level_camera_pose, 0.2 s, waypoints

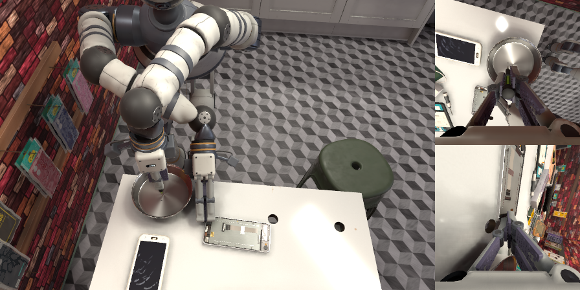R -15 722 314, 5 55 -83, 3 -83 -55, 0. L -121 629 357, 0 100 -2, -15 2 99, 10. Camera 745, 2 81 59, 100 -2 0
R496680329505555417503417445000 L470657339500600498485502599010

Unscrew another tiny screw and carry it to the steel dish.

R496681329505556417504417444000 L467660340500600500490500600000
